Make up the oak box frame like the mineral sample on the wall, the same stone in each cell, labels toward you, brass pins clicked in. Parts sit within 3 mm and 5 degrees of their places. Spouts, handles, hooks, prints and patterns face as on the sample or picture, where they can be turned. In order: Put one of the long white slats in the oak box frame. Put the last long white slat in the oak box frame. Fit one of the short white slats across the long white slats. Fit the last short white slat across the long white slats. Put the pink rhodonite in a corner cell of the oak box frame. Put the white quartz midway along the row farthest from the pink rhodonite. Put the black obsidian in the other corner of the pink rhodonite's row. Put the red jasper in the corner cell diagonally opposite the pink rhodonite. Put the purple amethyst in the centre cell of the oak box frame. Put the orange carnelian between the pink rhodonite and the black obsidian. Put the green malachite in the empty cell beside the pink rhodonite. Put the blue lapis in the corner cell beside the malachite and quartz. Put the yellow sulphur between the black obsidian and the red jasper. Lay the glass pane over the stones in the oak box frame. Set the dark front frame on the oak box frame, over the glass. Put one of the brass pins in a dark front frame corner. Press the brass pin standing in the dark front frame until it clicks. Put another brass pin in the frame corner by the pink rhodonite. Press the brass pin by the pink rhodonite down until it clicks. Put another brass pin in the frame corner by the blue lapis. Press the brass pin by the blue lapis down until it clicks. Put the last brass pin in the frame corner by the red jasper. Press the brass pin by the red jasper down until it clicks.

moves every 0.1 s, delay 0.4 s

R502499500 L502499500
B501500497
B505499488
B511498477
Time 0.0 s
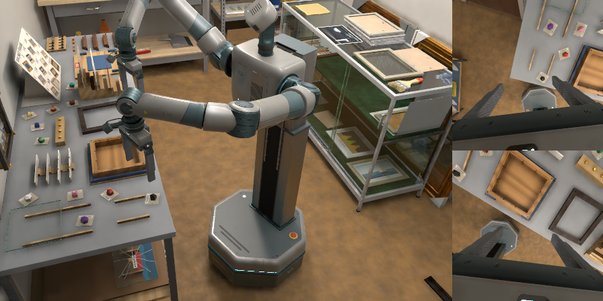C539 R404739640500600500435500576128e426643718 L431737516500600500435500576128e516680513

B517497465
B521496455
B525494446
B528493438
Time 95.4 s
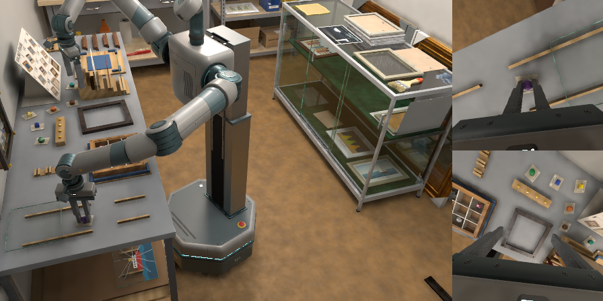C539 R333740670500600500439500579128e359643747 L372799513500600500400500494024e454705520

L502455503500501500500
L503449510500503500500
L505459526500511500500e505475501
L507476544500518500500e504482501
L509491557500524500500e500488502
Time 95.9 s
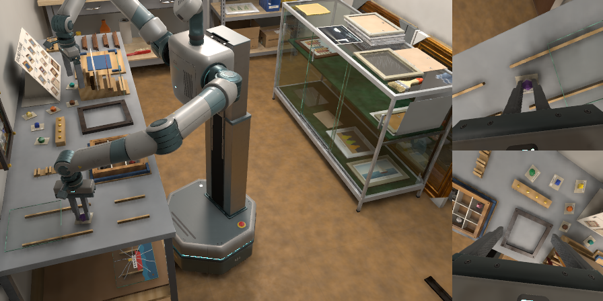C539 R333740670501600500439500579128e359643747 L372793513500600500400500494024e454703520

L509497562501526500500e497492503
L510498563501526499500
L510499563501526499500
L510499563501526500500
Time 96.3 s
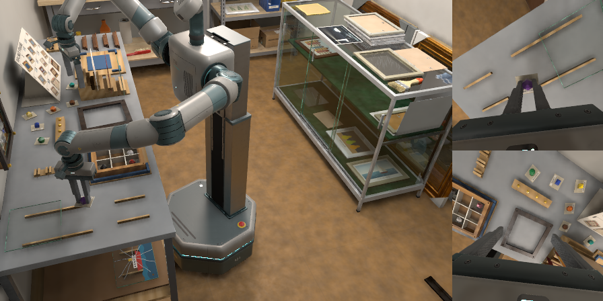C539 R334740670500600500439500579128e359643747 L374780523500600499400500509024e457694520

L509499562501526500500
L509499562501526500500e483496511
L510499562500526500500
L510499562500526500500
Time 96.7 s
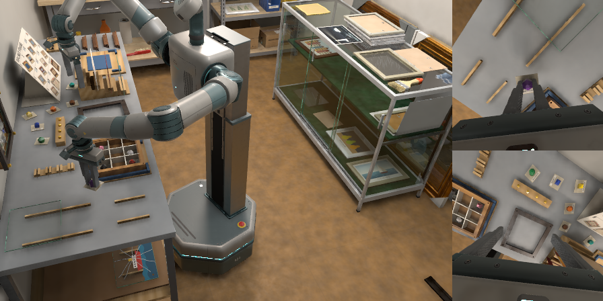C539 R333740670501600500439500579128e359643746 L377780545500600499409500540024e456690521

L510499562500526500500
L510499563501526499500
L510499562501526499500e471500522
L509500561501526500500e470499525
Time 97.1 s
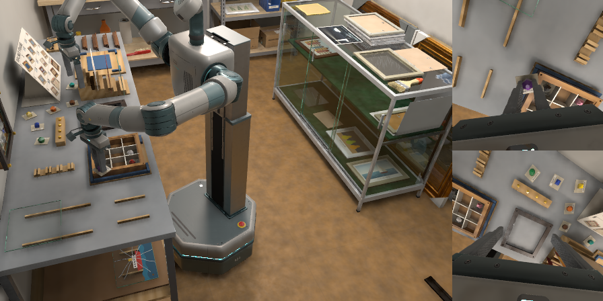C539 R333740670501600500439500579128e359643746 L379780567500600499426500568024e451689525

L509503557501524500500
L507510541501518500500
L505516523501510500500
L503514508
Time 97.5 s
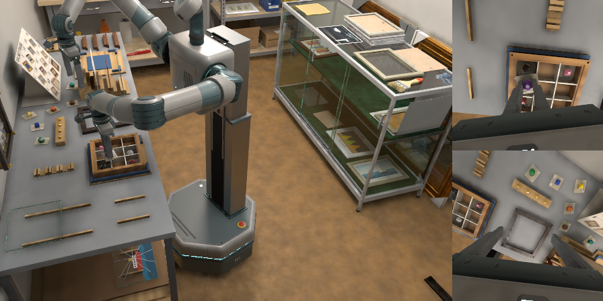C539 R333740670500600500439500579128e359643746 L382780590500600500452500588024e441688531

hold
hold
hold
hold
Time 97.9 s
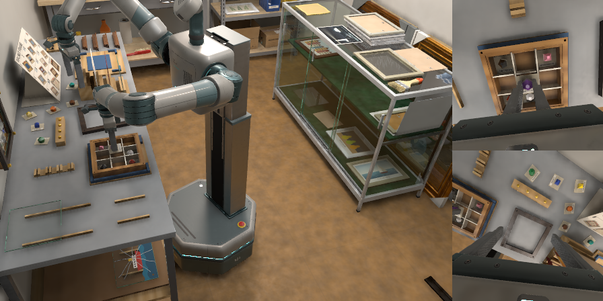C539 R333740671500600500439500579128e359643746 L384784603500600500470500596024e433689538

L501500500
L502503499
L503505499
L503506499
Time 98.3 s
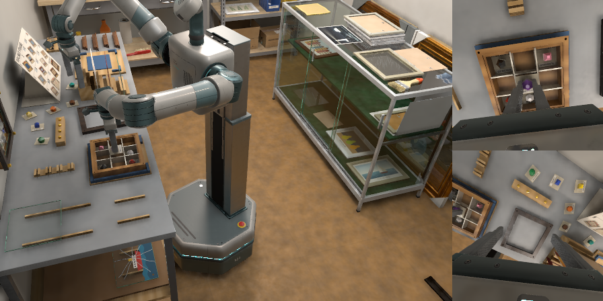C539 R333740670500600500439500579128e359643746 L384785604500600501471499596024e432691538

L502506500
L501506500
L501506501
L501506500
